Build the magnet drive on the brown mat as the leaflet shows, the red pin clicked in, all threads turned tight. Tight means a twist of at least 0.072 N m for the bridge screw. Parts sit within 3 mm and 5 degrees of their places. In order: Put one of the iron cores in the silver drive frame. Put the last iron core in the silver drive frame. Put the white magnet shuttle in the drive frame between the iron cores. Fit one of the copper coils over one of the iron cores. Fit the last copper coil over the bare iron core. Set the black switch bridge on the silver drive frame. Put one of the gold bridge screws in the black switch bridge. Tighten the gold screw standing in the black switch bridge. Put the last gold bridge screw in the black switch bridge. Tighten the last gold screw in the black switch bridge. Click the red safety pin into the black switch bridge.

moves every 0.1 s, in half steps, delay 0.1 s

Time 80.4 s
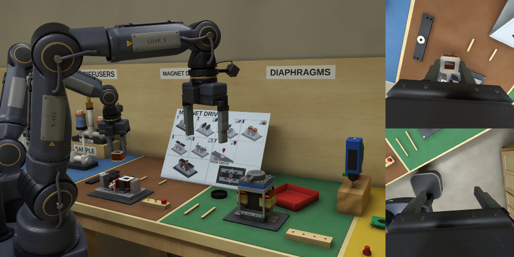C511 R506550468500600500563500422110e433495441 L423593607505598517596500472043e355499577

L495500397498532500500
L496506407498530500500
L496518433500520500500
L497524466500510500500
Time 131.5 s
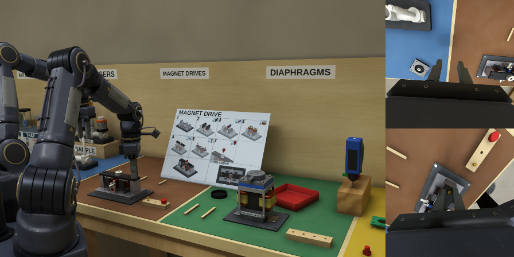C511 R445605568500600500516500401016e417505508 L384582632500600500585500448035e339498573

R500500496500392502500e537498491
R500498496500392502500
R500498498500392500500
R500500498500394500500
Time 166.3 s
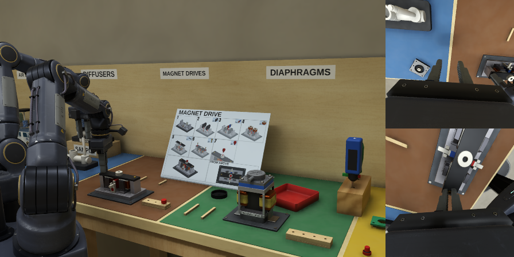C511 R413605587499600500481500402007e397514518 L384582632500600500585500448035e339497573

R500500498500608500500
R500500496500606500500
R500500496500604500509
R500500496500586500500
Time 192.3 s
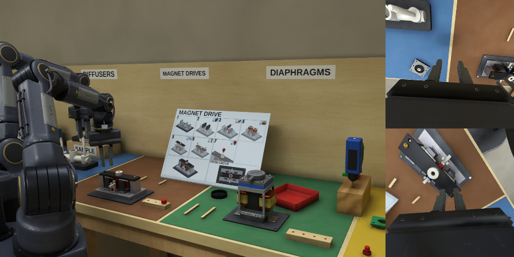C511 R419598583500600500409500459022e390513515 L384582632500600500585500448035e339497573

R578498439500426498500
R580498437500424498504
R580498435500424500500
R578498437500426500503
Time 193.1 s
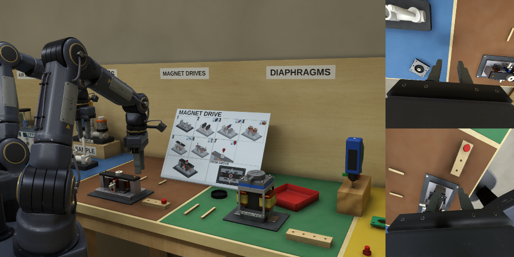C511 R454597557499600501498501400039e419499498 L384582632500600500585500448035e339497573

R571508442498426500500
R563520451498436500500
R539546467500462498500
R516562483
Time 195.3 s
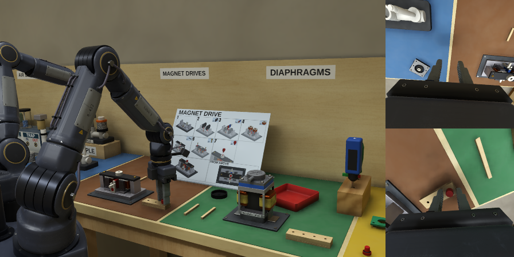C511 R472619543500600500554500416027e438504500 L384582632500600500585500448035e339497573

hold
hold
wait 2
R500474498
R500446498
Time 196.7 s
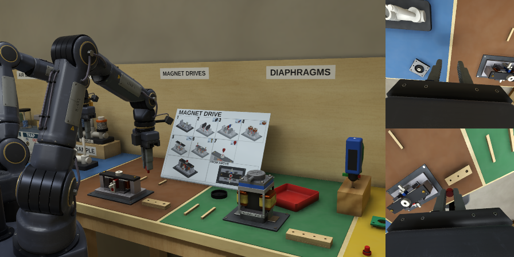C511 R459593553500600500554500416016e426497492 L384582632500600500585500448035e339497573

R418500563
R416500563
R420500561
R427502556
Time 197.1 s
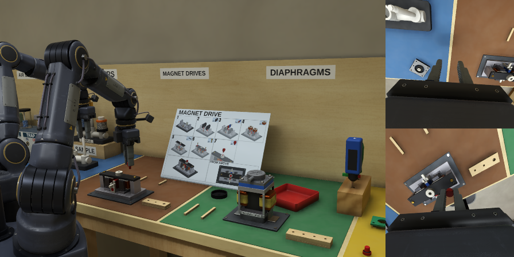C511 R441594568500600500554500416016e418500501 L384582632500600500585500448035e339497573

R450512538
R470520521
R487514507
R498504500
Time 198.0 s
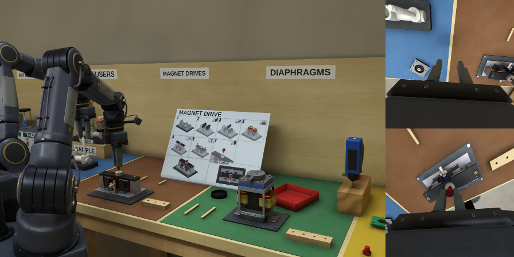C511 R429598578500600500554500416016e413505509 L384582632500600500585500448035e339497573

R500516498
R500514498
R500512498
R500514496
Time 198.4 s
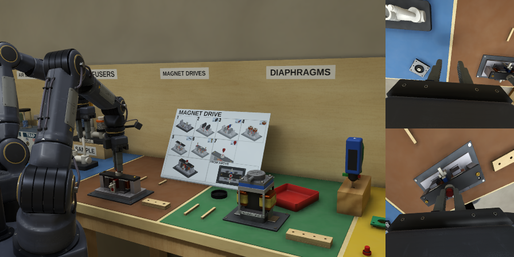C511 R429601578500600500554500416016e413506510 L384582632500600500585500448035e339497573

R500518496
R500520496
hold
hold
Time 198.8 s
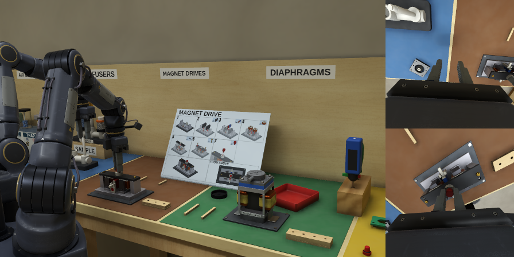C511 R429602578500600500554500416016e413506510 L384582631500600500585500448035e339497573

R500514498
R500508498
R500502498
R500498498
hold
R500496498
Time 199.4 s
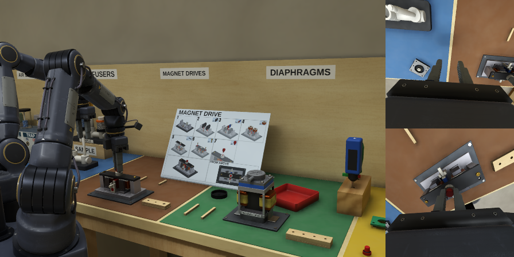C511 R429602578500600500554500416016e413506510 L384582632500600500585500448035e339497573

hold
hold
R500496498500500500511
hold
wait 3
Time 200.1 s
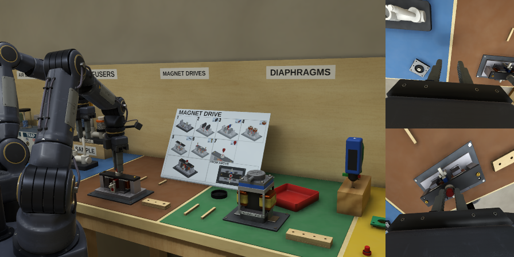C511 R429601578500600500555500416027e413506510 L384582632500600500585500448035e339497573

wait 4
R498498496
R500488496
R500474496
R507460489500500500506
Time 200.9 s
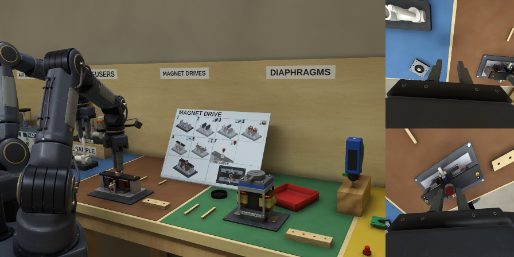C511 R429600578500600500554500416027e413505510 L384582632500600500585500448035e339497573

R520446474
R534444455500500500518
R546454440e517470445
R552464432500500500524e519472445
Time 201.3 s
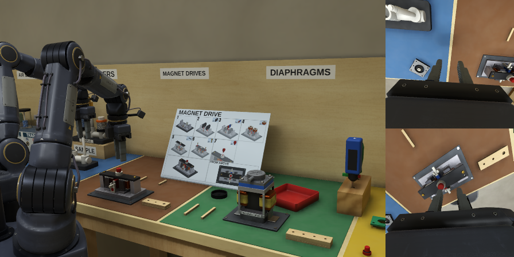C511 R433590573500600500555500416031e415501502 L384582632500600500585500448035e339497573

R552468434e521476446
R543474446500500500505e518484453
R530480459e513490467
R518486474e508494481
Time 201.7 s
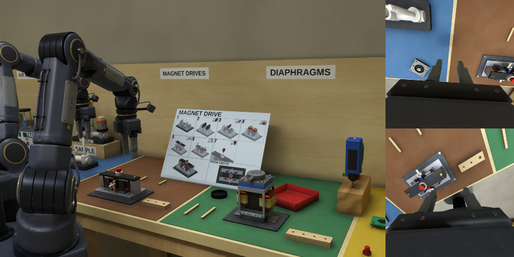C511 R445583558500600500555501416060e419496490 L384582632500600500585500448035e339497573

R507494489
hold
hold
hold
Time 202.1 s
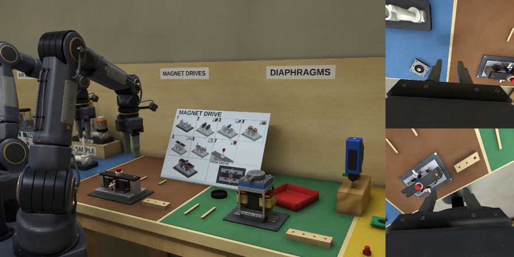C511 R446582556500600500555500416060e420495488 L384582632500600500585500448035e339497573

hold
hold
hold
hold
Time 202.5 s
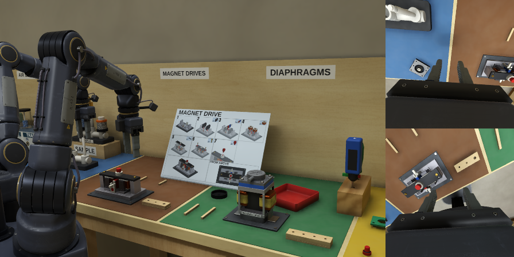C511 R446582556500600500555500416060e420495488 L384582632500600500585500448035e339497573

hold
hold
hold
hold
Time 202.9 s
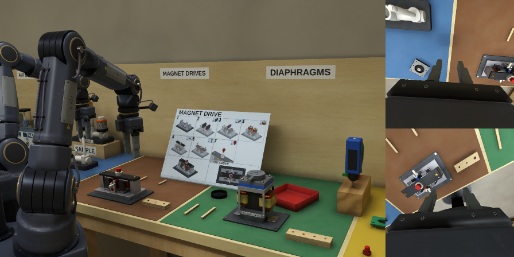C511 R446582556500600500555500416060e420495488 L384582632500600500585500448035e339497573

done
